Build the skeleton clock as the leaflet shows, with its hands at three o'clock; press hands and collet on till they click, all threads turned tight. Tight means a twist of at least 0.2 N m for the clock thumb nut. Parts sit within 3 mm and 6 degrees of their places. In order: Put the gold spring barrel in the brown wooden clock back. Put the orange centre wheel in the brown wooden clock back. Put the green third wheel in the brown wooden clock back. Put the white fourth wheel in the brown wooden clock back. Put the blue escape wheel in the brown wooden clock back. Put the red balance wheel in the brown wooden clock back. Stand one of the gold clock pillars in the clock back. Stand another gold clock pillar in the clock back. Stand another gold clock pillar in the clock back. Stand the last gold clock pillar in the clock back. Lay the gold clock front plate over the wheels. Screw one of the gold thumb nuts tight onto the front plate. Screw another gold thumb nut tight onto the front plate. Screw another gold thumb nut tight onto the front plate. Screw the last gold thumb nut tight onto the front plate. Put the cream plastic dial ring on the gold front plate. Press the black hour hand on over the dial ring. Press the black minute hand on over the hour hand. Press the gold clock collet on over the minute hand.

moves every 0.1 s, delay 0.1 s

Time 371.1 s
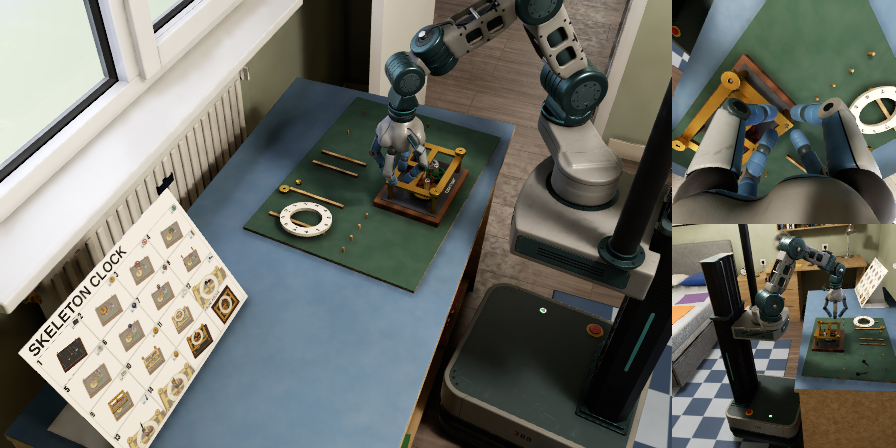C544 R537754554501600500410501544032t500475658i525500657m500525657r475500658e602654566

R450511515501503501500
R450511515501503501500
R450510515500503501500
R451510515500503501500e448537505
R451511515501503501500e449540503
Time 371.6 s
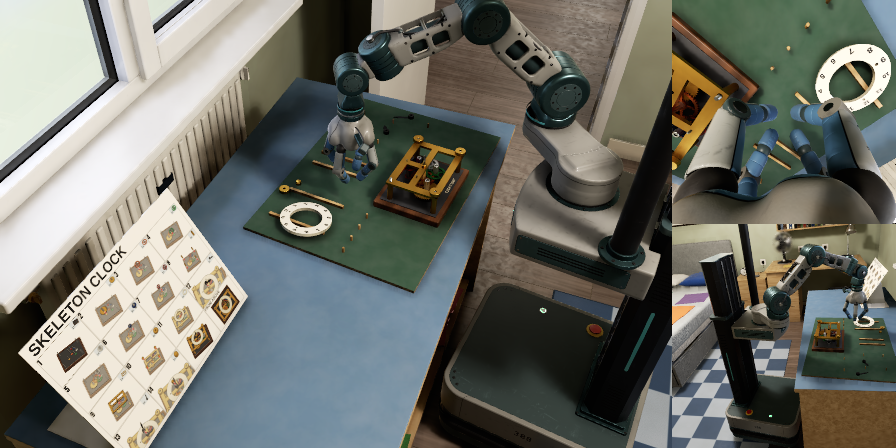C544 R510760562501600500413501548032t500475658i525500657m500525657r475500658e579665567

R451511515501503502500
R451511514500503502500
R452511514500503501500
R456510513501503501500
R463510510501503501500e454553491
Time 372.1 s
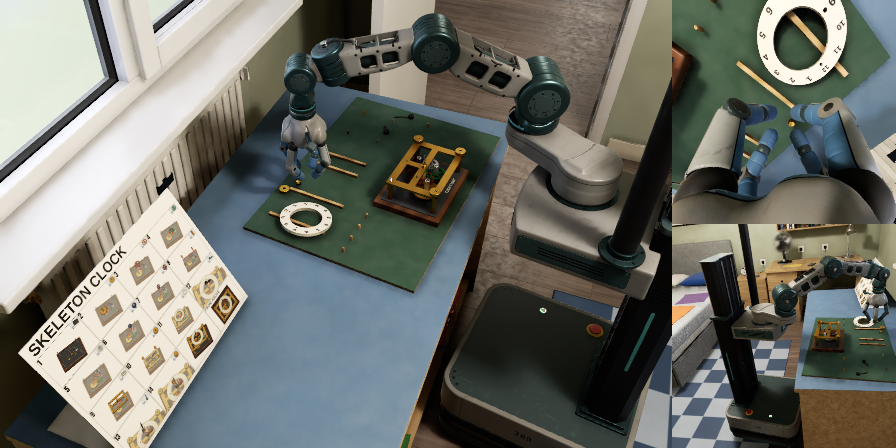C544 R483765570501600499415502553032t500475658i525500657m500525657r475500658e556682567

R478511506e469547493
R493512503e480532495
R502507500e489520497
Re491515498
R505501498
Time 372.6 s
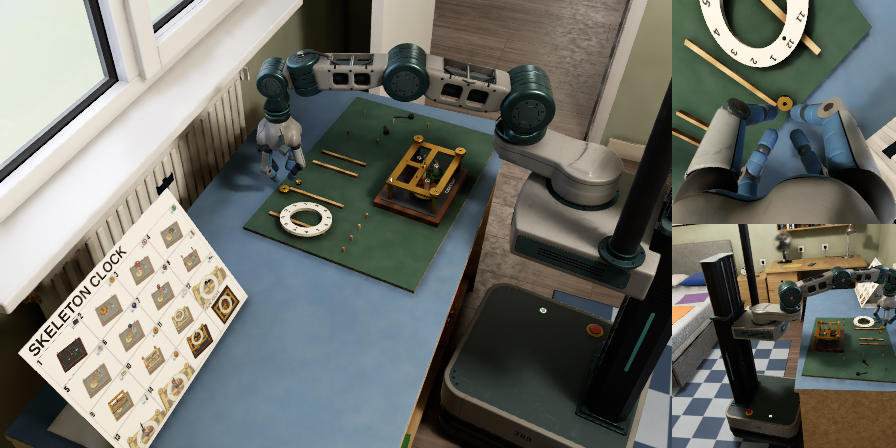C544 R471770574501600500417501555032t500475658i525500657m500525657r475500658e545695565

hold
hold
hold
Rt500506500i495500500m500496500r505500500
hold
R506500499500501500500t500506500i495500500r505500500
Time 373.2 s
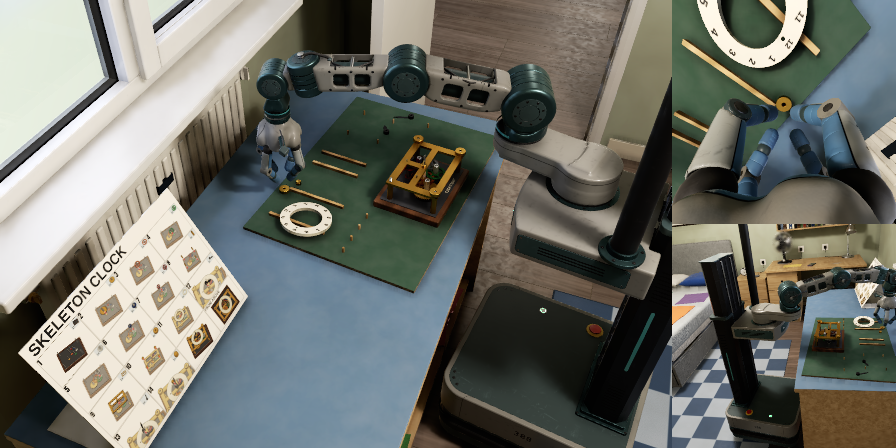C544 R471770574501600500417501555028t500477658i523500657m500524657r477500658e545696565

Rt500506500i495500500m500496501r505500500
Rt500506500i495500500m500496501r505500500
Rt500506500i495500500m500495500r505500500
Rt500506500i495500500m500494500r505500500
Rt500506500i495500500m500494500r505500500
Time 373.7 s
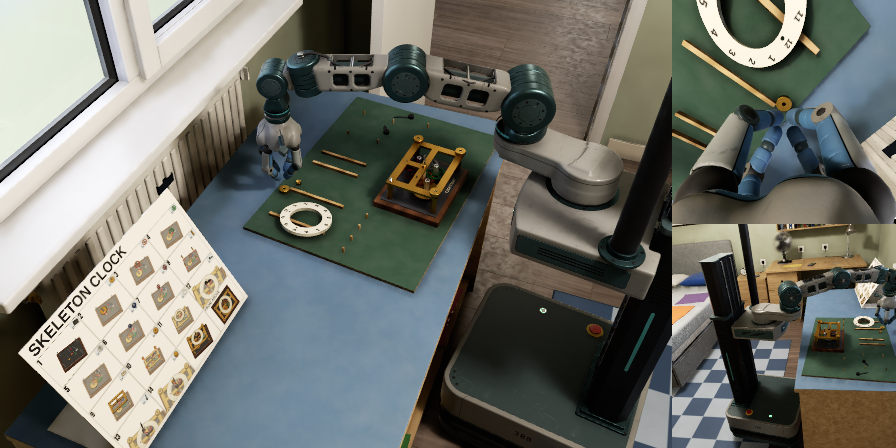C544 R471770574501600500417501556012t500487658i516500658m500518658r484500658e545696565

Rt500506500i495500500m500495500r505500500
Rt500505500i495500500m500494500r506500500
Rt500504499i494500500m500494500r506500500
Ri493500499m500494499r507500499
Rt500505498i496500498m500497499r505500498
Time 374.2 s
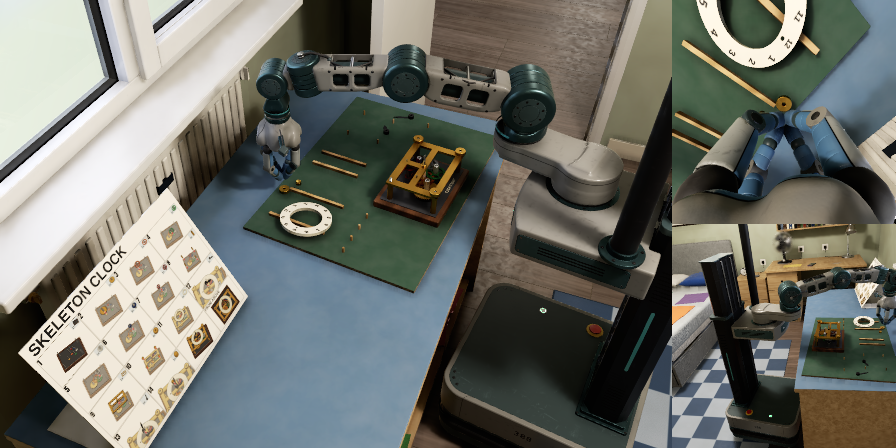C544 R471770574501600500417501556002t500491659i513500659m500512659r488500660e545696565

Rt500507496i492500495m500493496r509500495
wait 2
R505503501
R505507506t500506497r508500496
R505513508
R506518508i493500497
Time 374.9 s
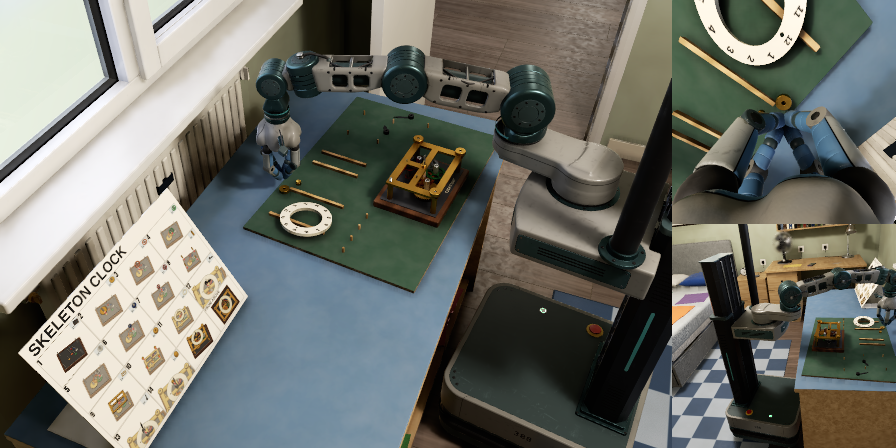C544 R471771575501600500417501556000t500491659i512500658m500510658r488500659e545697565

R506519505t500505497r507500496
R506516501
R507510497i493500496
R507505492i494500496r507500496
R506501488
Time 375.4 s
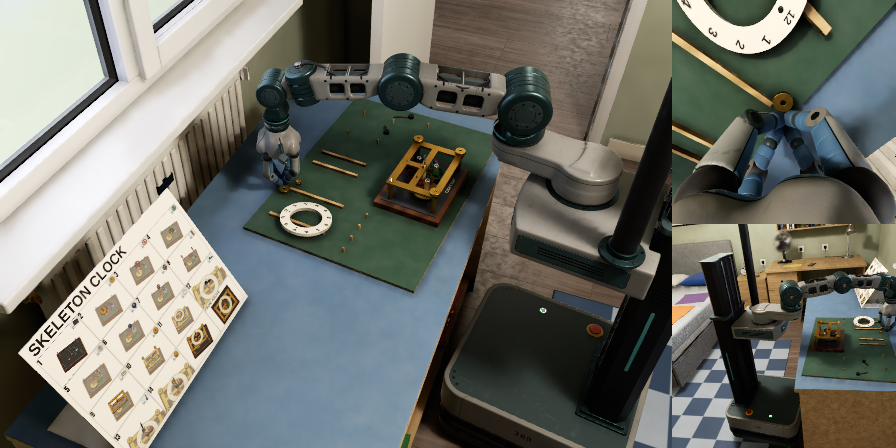C544 R470779578501600500417501556000t500491658i512500659m500510658r488500659e543702566

R505500485t500505497
R505499485i494500497r506500496
R505499487t500513492i481500489m500482489r519500488
R506497491t500517490i476500485m500477485r525500484
R507492496i476500486m500478486r524500486
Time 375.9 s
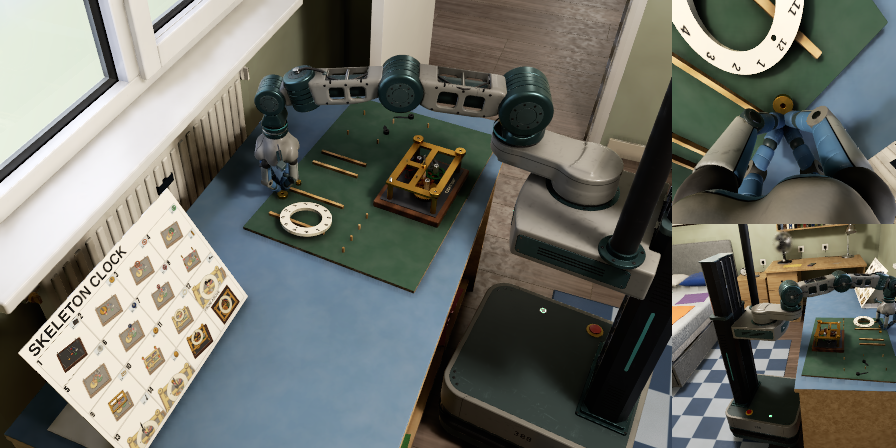C544 R469780572501600500417501556000t500492658i512500658m500510658r488500658e543701563

R507489499500497501500r524500486
R507490498500491501500t500518490i474500484m500476485r527500484
R506493496500486500500t500521487i470500479m500472480r531500479
R505493495500483500500t500524485i466500476m500468477r535500475
R505494494500482500500t500527482i462500471m500465472r539500470
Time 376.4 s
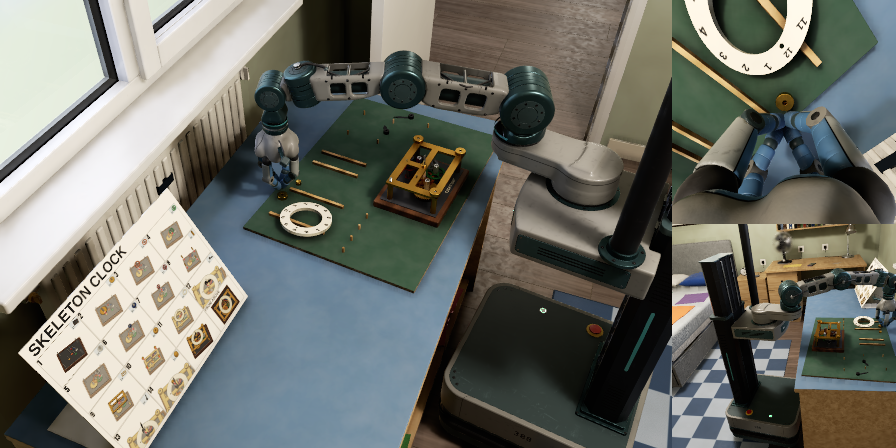C544 R469775571501600500411501546000t500492658i511500658m500509657r489500658e543698562

R506494494500482500500t500529479i459500467m500462468r542500466e493515496
R506494493500482500500t500531476i457500462m500459463r544500461e493516496
R505494493500482500500t500526481i463500470m500465471r538500469
R506494494500482500500t500521486i470500478m500472479r531500477
R506495494500484500500t500515491i478500486m500481487r523500485
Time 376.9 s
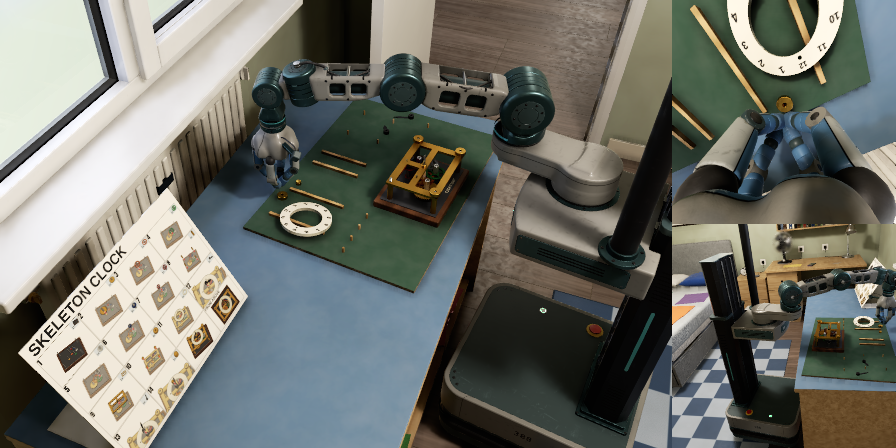C544 R468772568501600500401501514000t500493657i510500657m500508657r490500658e543699561

R506496495500487500500t500509495i487500492m500489493r514500492
R506497497500492501500t500503498i496500497m500498498r505500497
R507499497500495501500t500503498i496500497r505500497
R507499499500498500500t500503498i496500497r505500497
hold
